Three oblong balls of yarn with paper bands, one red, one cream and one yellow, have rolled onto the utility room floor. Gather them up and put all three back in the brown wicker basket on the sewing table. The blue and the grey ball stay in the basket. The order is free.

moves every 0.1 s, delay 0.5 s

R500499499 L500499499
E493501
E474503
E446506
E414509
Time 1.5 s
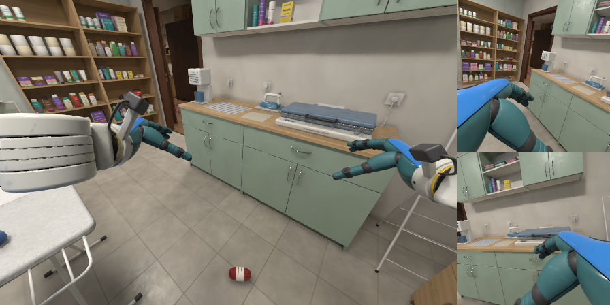C530 R570553331451557566565474571096t515488623i521606624m504606625e635542222 L469544335559559555560513421096t515512623i521394624m504394625e378520258 E507530

E384512
E359515
E341517
E331519
E331519
E339518
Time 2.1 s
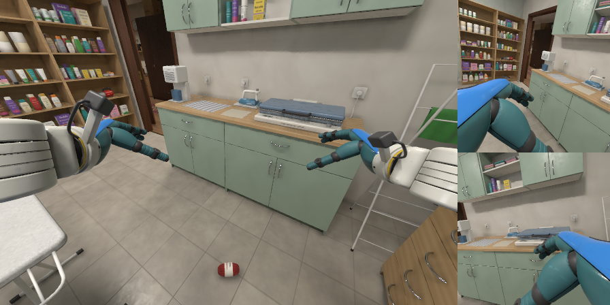C531 R545552344437557553547474584096t515488623i521606624m504606625e633542253 L446543325545559567576513437096t515512623i521394624m504394625e375520230 E494531

E356516
E379513
R501498499 E408510
E443506
hold
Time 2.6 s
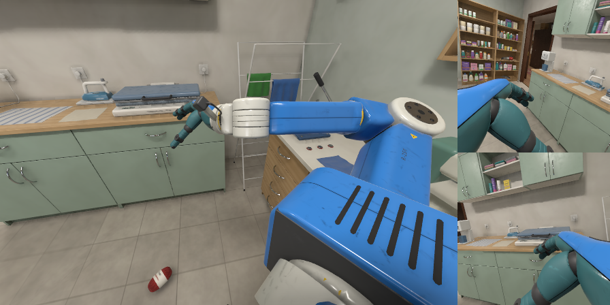C537 R445550340418557490470474592096t515488623i521606624m504606625e572540342 L391541254482559578598513513096t515512623i521394624m504394625e413517137 E446537

hold
hold
hold
hold
hold
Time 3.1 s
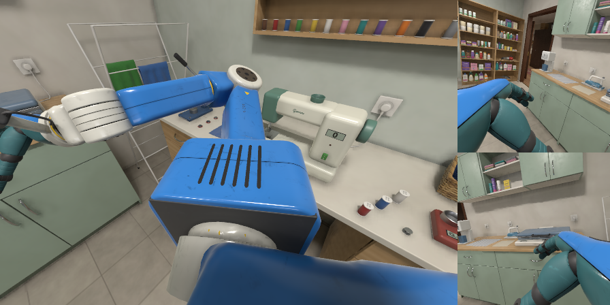C540 R395549295436557449427474563096t515488623i521606624m504606625e502538363 L394540194444559558577513562096t515512623i521394624m504394625e473516105 E415540

hold
R501499499499500500500
R502500498497500499500
R503502496493499497500
R503505494488499496500
R504506492483498494500
R505507490479498492500
R506507488474498490500e503512503
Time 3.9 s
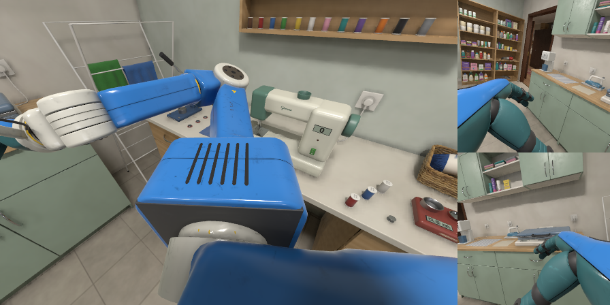C540 R394549293437556447426475562096t515488623i521606624m504606625e499538363 L394540192442559556576513564096t515512623i521394624m504394625e475516105 E414540

R507508486469499488500e503513503
R509506485465499486500e503516502
R510504484460499484500e503520502
R509500484456499482500e503521502
R509497485452499480500e503525501
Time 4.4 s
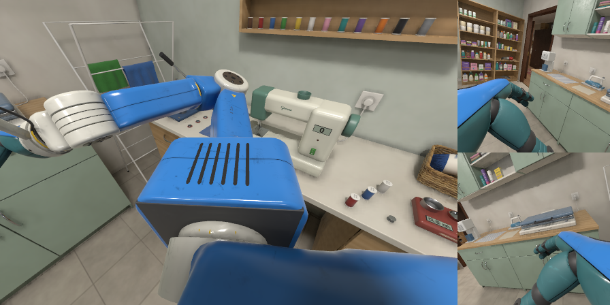C540 R396552288444545430423503563096t515488623i521606624m504606625e500543364 L394540192443559556576513563096t515512623i521394624m504394625e475516105 E414540

R509493486447500478500e503526500 L501499499
R508489489444500476500e503529499
R506485493440500473500e504530499
R503483500437500470500e503533497
R500482507435500468500e505533496
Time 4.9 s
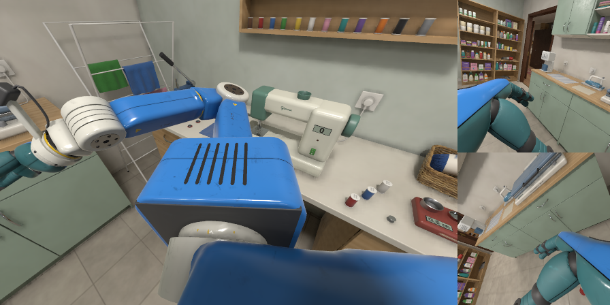C540 R400552280452503412431561539096t515488623i521606624m504606625e501553365 L394540192443559556576513563096t515512623i521394624m504394625e475516105 E414540

R497483513433500467500e506534495
R494486519430499465500e505535493
R491491526427498463500
R488498531426497463500
R486507535425496463500
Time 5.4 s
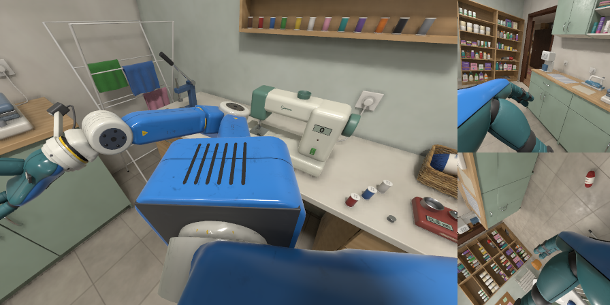C540 R401543279439449440470585458096t515488623i521606624m504606625e503567364 L394540192442559556576513564096t515512623i521394624m504394625e476516105 E414540

R485516536424495463500
R485525535423494462500
R486534531422494463500
R487543525422494463500
R489551519421495463500
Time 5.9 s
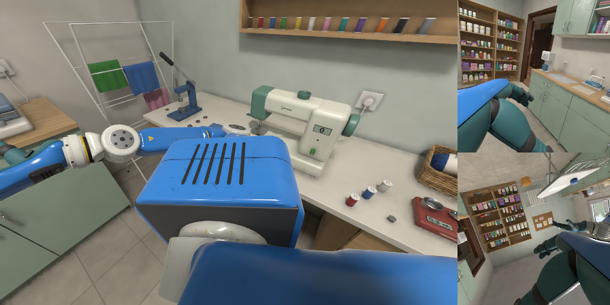C540 R394541295407463501502494400096t515488623i521606624m504606625e506584359 L394540192443559556576513564096t515512623i521394624m504394625e475516105 E414540

R492557512422496464500
R496563505421498463500
R500571498419501461500e508533470
R506577496424506460500e509530469
R511580501435514460500e511527469
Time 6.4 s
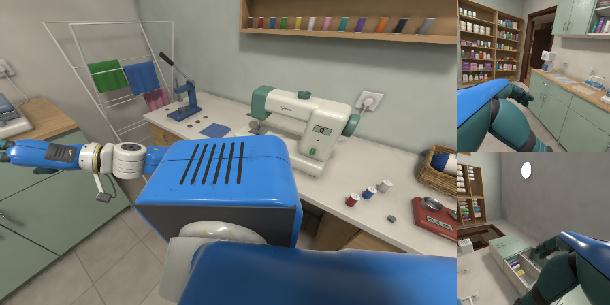C540 R387562309405532493471407478096t515488623i521606624m504606625e509600351 L394540192442559556576513564096t515512623i521394624m504394625e475516105 E414540

R517580506448520460500e511523470
R523576507458523462500e511518472
R529573504463524464500e511517473
R534567499466523466500e510515475
R537561494470523466500e509514476
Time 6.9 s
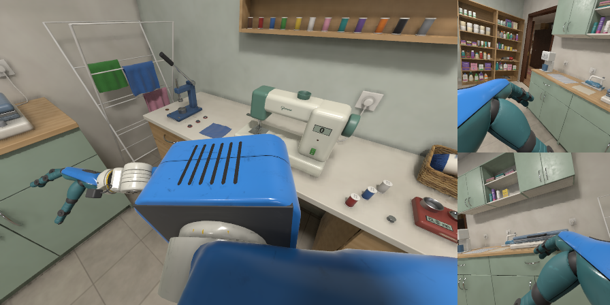C540 R388598308430543443431482570096t515488623i521606624m504606625e513616337 L394540192443559556576513564096t515512623i521394624m504394625e475516105 E414540

R539553490474522468500e507511477
R540547487477521470500
R540541486480519472500
R538534486483517474500
R535527486486515476500
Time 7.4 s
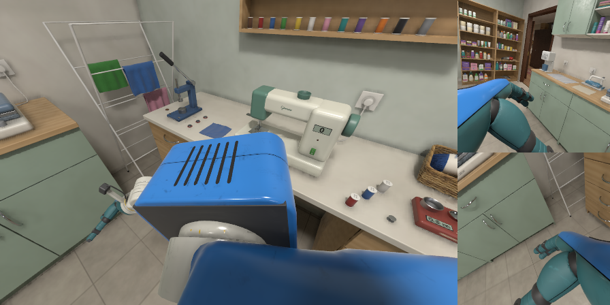C540 R402633309434546440475562575096t515488623i521606624m504606625e519624323 L394540192443559556576513564096t515512623i521394624m504394625e475516105 E414540

R532521486489513479500
R529517488491511482500
R524513490493508485500
R520510492494506487500
R514506493496505490500
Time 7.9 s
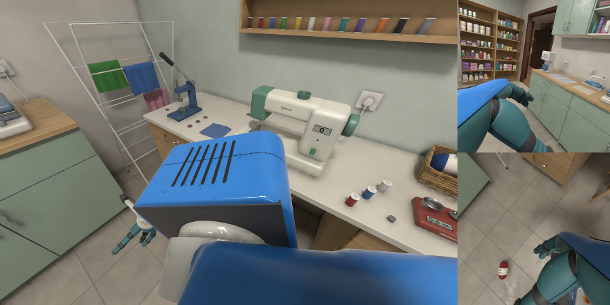C540 R421653302439556444529582549096t515488623i521606624m504606625e523628312 L394540192442559556576513564096t515512623i521394624m504394625e475516105 E414540

R509503496498503494500
R505501498
R502500499500500499500
R501499500
hold
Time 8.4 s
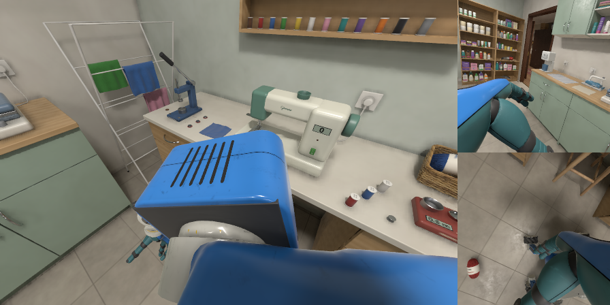C540 R432660297446564445555576534096t515488623i521606624m504606625e524629307 L394540192442559556576513564096t515512623i521394624m504394625e475516105 E414540

hold
hold
hold
R501498500
R501497500
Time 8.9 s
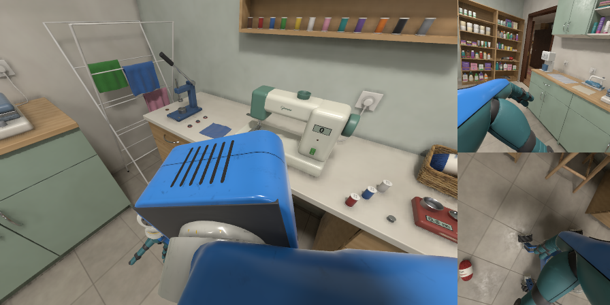C540 R433660297447565446558575533096t515488623i521606624m504606625e524629306 L394540192442559557576513564096t515512623i521394624m504394625e475516105 E414540

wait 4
L500502497499499498500
L498509488496496494500
L496520477492492488500
L496531465489489482500e500498501
L500540455486488475500e502497501
L508545448484488469500e503497501
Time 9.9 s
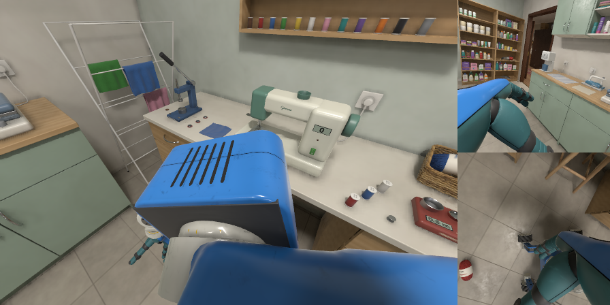C540 R433660297447565446558575533096t515488623i521606624m504606625e524629307 L394540192443559556576513564096t515512623i521394624m504394625e475516105 E414540

L519548444483489462500e502497501
L530545446485491457500e501496501
L540538450489494454500e502496501
L546528458494496455500e503496501
L548519467498499457500e503497501
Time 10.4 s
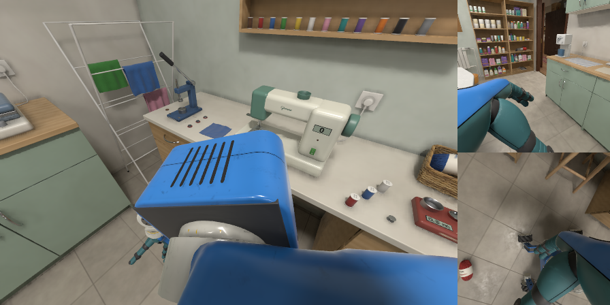C540 R433660297447565446558575533096t515488623i521606624m504606625e524630306 L393555176455581538568504573096t515512623i521394624m504394625e476516105 E414540

L546510476502500461500e503496502
L539502484504501467500e502496502
L530497490505501475500e502496501
R501499501 L520496494504501484500e501497501
L511498497502501492500
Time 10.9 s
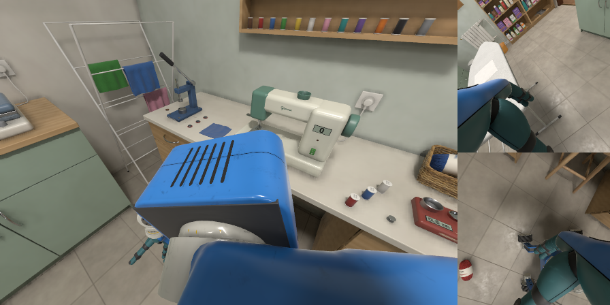C540 R433660297447565446558575533096t515488623i521606624m504606625e524630307 L412575152518596519552474581096t515512623i521394624m504394625e478516105 E414540

L505498499501501497500
hold
hold
hold
hold
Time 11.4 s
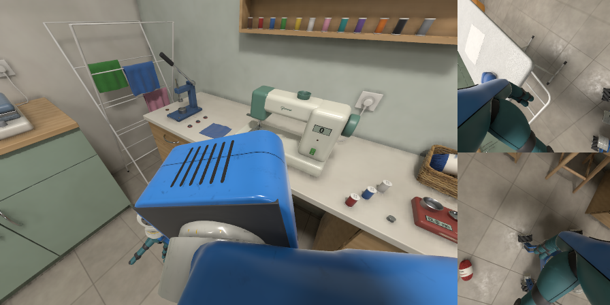C540 R433660297447565446558575533096t515488623i521606624m504606625e524629307 L429575145557578525537449578096t515512623i521394624m504394625e478515105 E414540

hold
L502498501
hold
hold
L501498501
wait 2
E507499
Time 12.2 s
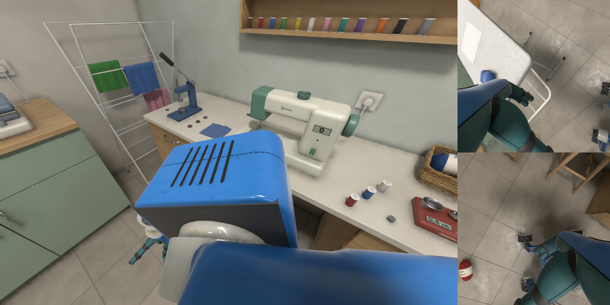C540 R433660297447565446558575533096t515488623i521606624m504606625e524629307 L429575145559577525536448577096t515512623i521394624m504394625e478515105 E414540

E527498
E556496
E589494
E619492
E643491
E659490
E665489
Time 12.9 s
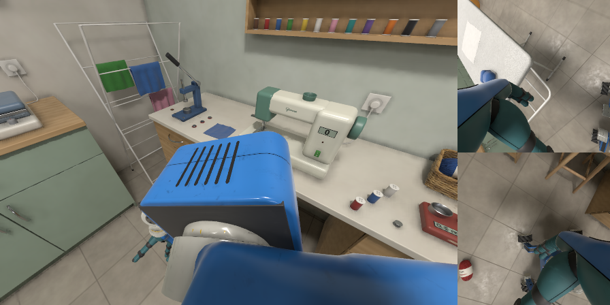C540 R439660302442565450560575528096t515488623i521606624m504606625e530630304 L423575152561577520543448574096t515512623i521394624m504394625e468515107 E419540

E662489
E651490
E629492
E601493
E566496
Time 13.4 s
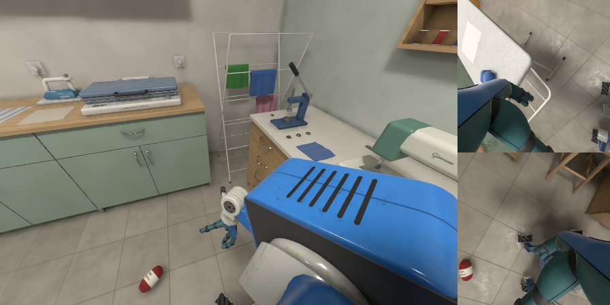C537 R503661324424565500564575482096t515488623i521606624m504606625e573631266 L392576221559577475580448528096t515512623i521394624m504394625e397516157 E460537

hold
hold
hold
hold
hold
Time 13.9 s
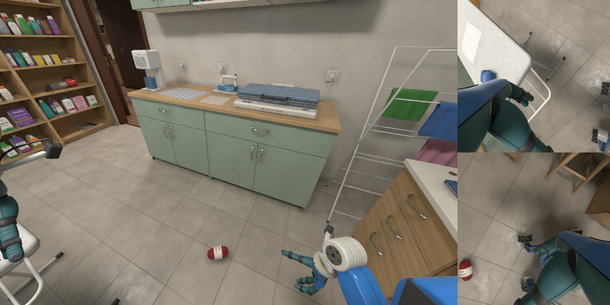C535 R560662303439565546540575447096t515488623i521606624m504606625e581632214 L410577288532577445581448474096t515512623i521394624m504394625e375517234 E497535

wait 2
B503499495
B511495482
B521491465
R502501502500500501500 B530486449
B536483438
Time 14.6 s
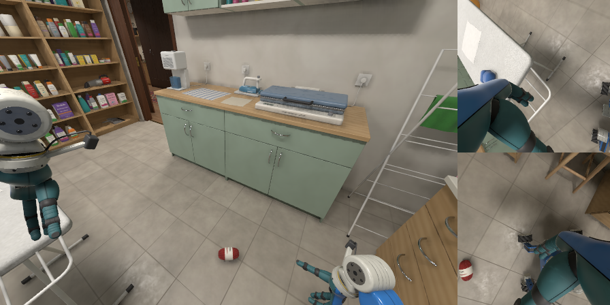C534 R564662300442565549537575445096t515488623i521606624m504606625e580632210 L413577292529577443580448470096t515512623i521394624m504394625e376517241 E500534

B540480431
B539481432
B536483437
B529487449
B521491464
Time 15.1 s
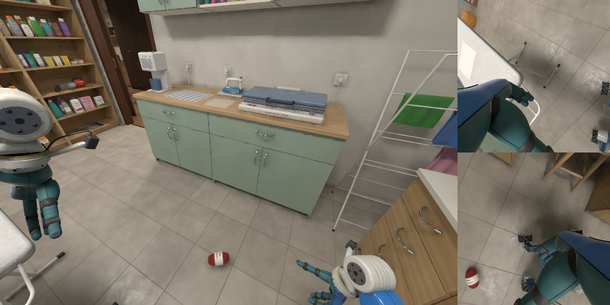C534 R565662300442565549537575445096t515488623i521606624m504606625e582632210 L413577293529577443579447469096t515512623i521394624m504394625e378517241 E500534

B510496483
hold
hold
hold
hold
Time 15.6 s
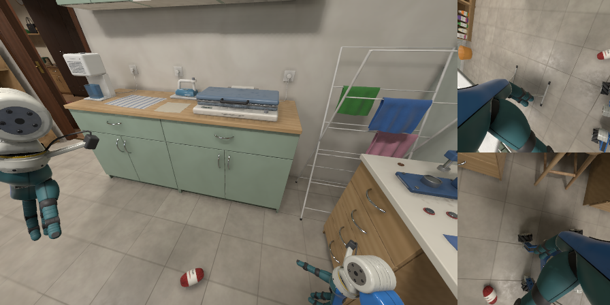C535 R564662299441564549536575445096t515488623i521606624m504606625e579631209 L412577292529577443580448470096t515512623i521394624m504394625e375517239 E500534

hold
hold
hold
hold
hold
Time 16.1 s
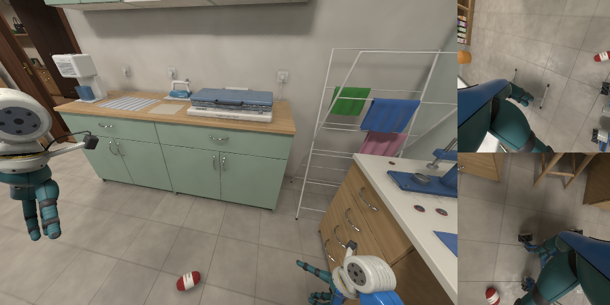C534 R564662300442564549537575445096t515488623i521606624m504606625e581632210 L413577292529577443580448469096t515512623i521394624m504394625e376517241 E500534

hold
hold
L499501502502499500500
L497505507506498499500
L495511515511497498500
L494516523516496497500
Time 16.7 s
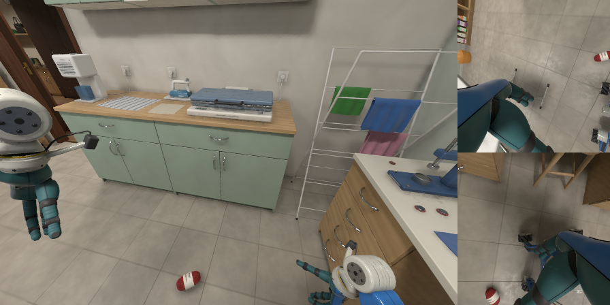C534 R564662300442564549537575445096t515488623i521606624m504606625e580632210 L413577292529577443580448470096t515512623i521394624m504394625e376517240 E500534

L494520531520495496500
L497522539524494494500e484537498
L503524547528494492500e483547502
L514523555531496490500e484556509
L526520560532498488500e488560516
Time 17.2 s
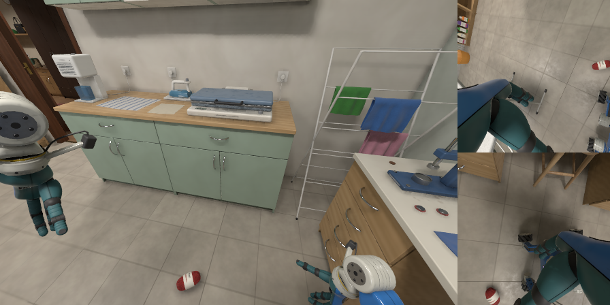C534 R564662300441564549537575445096t515488623i521606624m504606625e580632210 L411581298533583454580450466096t515512623i521394624m504394625e373523240 E500534

L541514564534501485500e495560525
Re500500500 L557506564534504484500e501560532
L567499556532505485500e508557539
L570494545529505489500e513548542
L561493531524502494500e517539539
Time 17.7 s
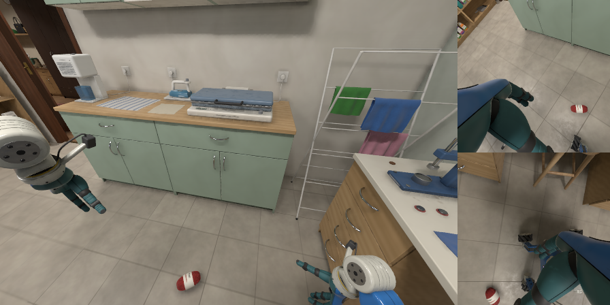C534 R564662300442564549537575445096t515488623i521606624m504606625e581632210 L414593323547588496576458451096t515512623i521394624m504394625e366544242 E500534

L548492521520497499500e518531536
L534492513517492502500e518524532
L522491509515489504500e515516527
L513489505514487504500e515513523
L508486503514487503500e513511519
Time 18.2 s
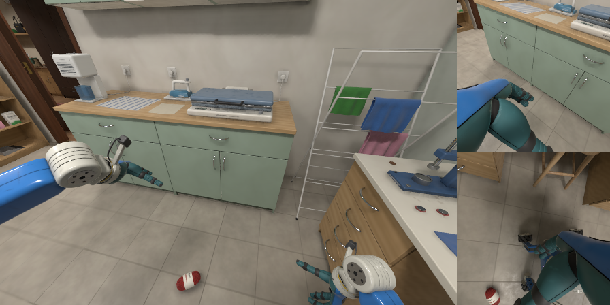C535 R564662300442565549537575445096t515488623i521606624m504606625e580632210 L443593350564570531565473429096t515512623i521394624m504394625e370569260 E500534

L505485501513488501500e512509516
L504485499511490500500e509506513
L503488498508492499500e507504510
L502491498506495499500
hold
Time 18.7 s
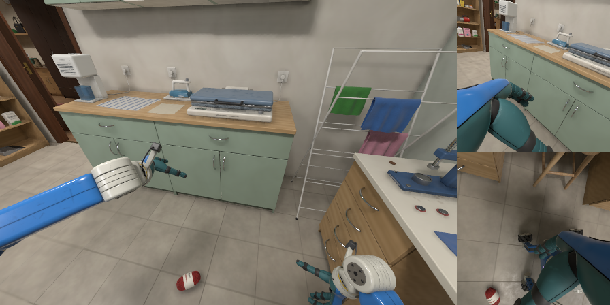C535 R564662300442564549537575445096t515488623i521606624m504606625e580632210 L453589356553562558577494437096t515512623i521394624m504394625e377578273 E500534

hold
hold
R499494506503497498500
R498488514506495496500
R496482524510492494500
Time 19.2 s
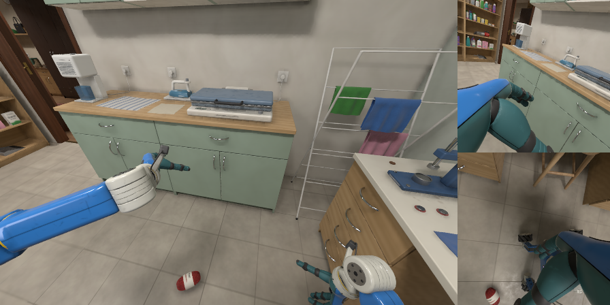C535 R564662300441564549536575445096t515488623i521606624m504606625e580632210 L454584356545553571584501446096t515512623i521394624m504394625e380580277 E500534

R495479529512490493500
R495475532513488491500
R494473532514488490500
R494472532514488490500
R494471532514488490500
R494470531514489490500e515496529
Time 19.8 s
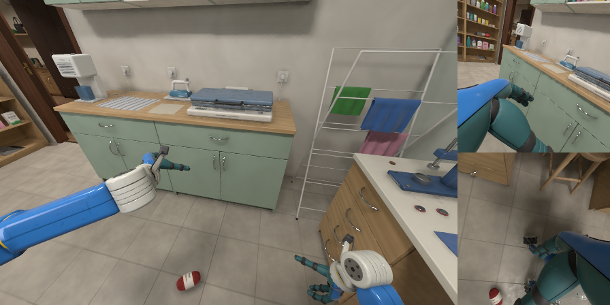C535 R563658306441563550545577455096t515488623i521606624m504606625e583632215 L454584356546553571584501446096t515512623i521394624m504394625e380580277 E500534

R493468530514489490500e515495529
R493468528514489490500e513494529
R492466528514489489500e511493530
R492466527514490488500e511492530
R491464526514490488500e510491530
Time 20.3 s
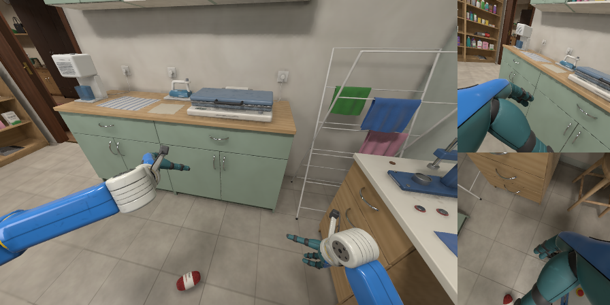C535 R560645322441561552564575483096t515488623i521606624m504606625e589631229 L454584356546553571584501446096t515512623i521394624m504394625e380580277 E500534

R491463524514490488500e510490530
R491461522514491488500e509489530
R491460521514491488500e509487530
R491460519513492487500e508486530
R491459518513492487500e508485530
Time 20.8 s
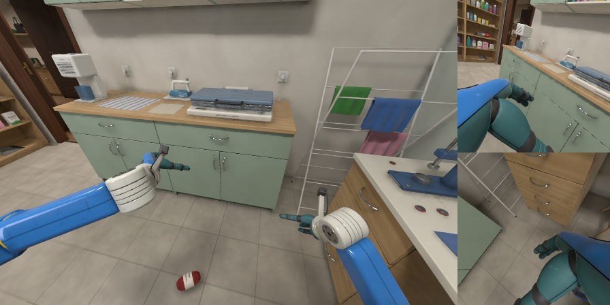C535 R556630336443560556577563512096t515488623i521606624m504606625e595628243 L454584356546553571584501446096t515512623i521394624m504394625e380580277 E500534

R490457517514492487500e507484530
R490456515514493487500e506483529
R489457513514493486500e506482528
R490458511514494486500e505482526
R491461510513495488500e504482524
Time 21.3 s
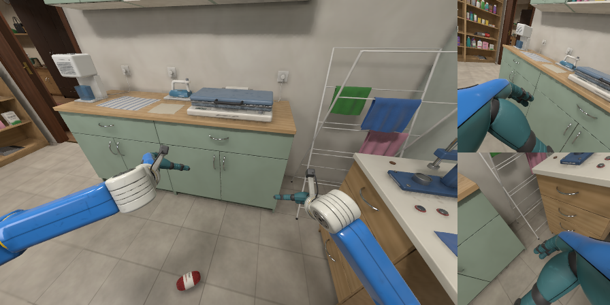C535 R552611347446559561584540536096t515488623i521606624m504606625e599622258 L454584356546553571584501446096t515512623i521394624m504394625e380580277 E500534

R493468508510496491500
R495476506507497493500
R497487502504498496500
R499494500
hold
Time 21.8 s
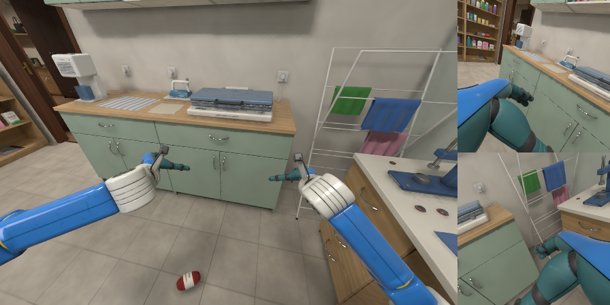C535 R547591354452556568585510551096t515488623i521606624m504606625e602613271 L454584356546553571584501446096t515512623i521394624m504394625e380579276 E500534

hold
hold
R500500499
R500503499e500504500 L500502499e501504501
R500508499e500509500 L501508499e501510501
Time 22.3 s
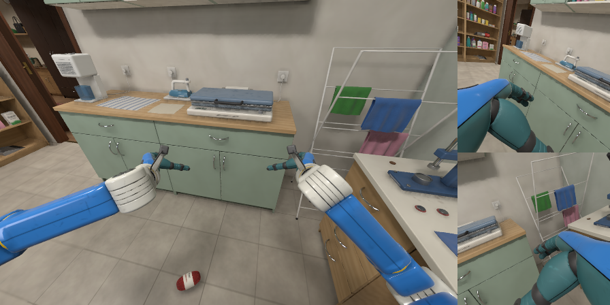C535 R545583356454554571583499555096t515488623i521606624m504606625e602610275 L454584356546553571584501446096t515512623i521394624m504394625e380579276 E500534

R501514499e500515501 L501514499e501516501
R500518499e500520501 L500518500e501520501
R500522499e500523500 L500522500e500523500
R500526499e500525497 L500526499e500526499
R500528499e500526496 L500528498e501527499
R501526499e500526498 L500526499e501526500
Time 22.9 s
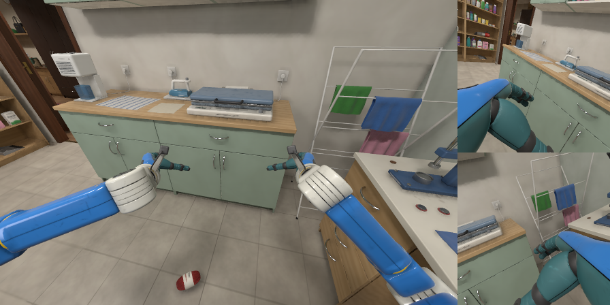C535 R545584356454554571583499555096t515488623i521606624m504606625e603610274 L454584356546553571584501446096t515512623i521394624m504394625e380580277 E500534

R501524499e500525500 L500524499e501525501
R501523499e500525501 L500523499e501525501
R500523499e499525501 L500523499e501525501
R500523499e499525500 L500523499e501525501
R500523499e500524500 L500523499e501524501
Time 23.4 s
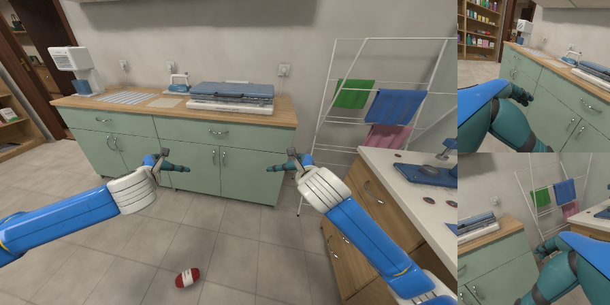C535 R545585356454553571583499555096t515488623i521606624m504606625e603611273 L454585356546553571584501446096t515512623i521394624m504394625e380580276 E500534

R500525499e500525499 L501524499e501525501
R500523499e500524501 L501522499e501524501
R500522499e499524501 L500522499e501524501
R500523499e500524500 L500523499e500525500
R500522499e500523500 L500522499e501524500
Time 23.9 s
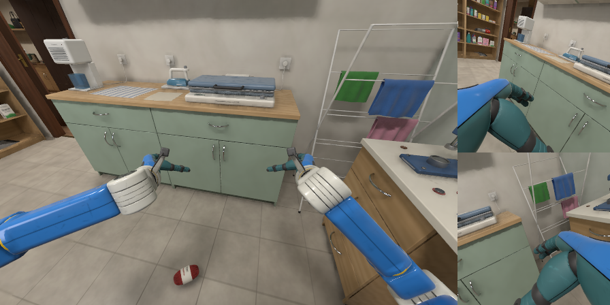C535 R545585356454553571583499555096t515488623i521606624m504606625e603611273 L454585356545553571584501446096t515512623i521394624m504394625e380580276 E500534

R500522499e500523500 L500521499e501523501
R501522499e500524501 L500522499e501524501
R501523499e500525500 L500523499e501525501
R500523499e500525500 L500523500e501525501
R500523499e499524500 L500523499e501525501
